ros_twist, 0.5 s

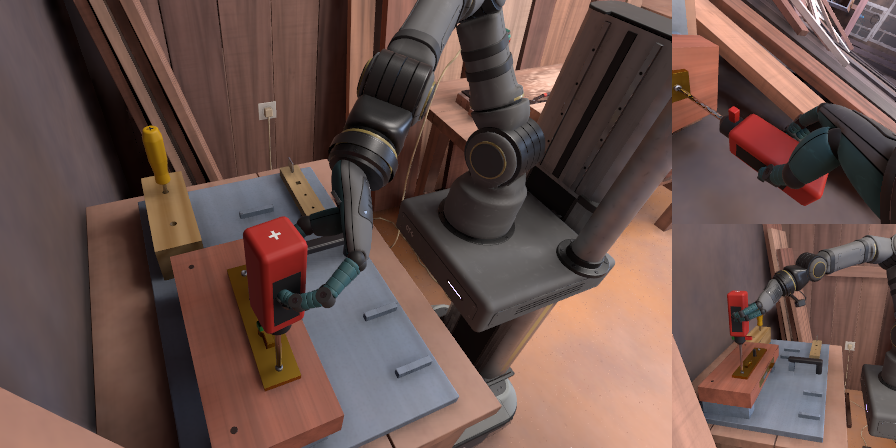R 520 203 1123, 90 1 -44, -8 99 -13, 35, tips 14 14 105, 15 62 105, 3 61 104. Base. Camera 590 432 1420, -33 -64 -69, -92 40 7

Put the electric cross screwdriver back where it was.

twist: {linear: {x: 0.002, y: -0.002, z: 0.012}, angular: {x: -0.02, y: 0.01, z: 0.30}}
gripper: {position: 0.020}
thumb: {thumb_x: 0.000, thumb_y: 0.000, thumb_z: 0.000}
index: {index_x: 0.000, index_y: 0.000, index_z: 0.000}
middle: {middle_x: 0.000, middle_y: 0.000, middle_z: 0.000}
cmd_vel: {linear: {x: 0.000, y: 0.000}, angular: {z: 0.000}}
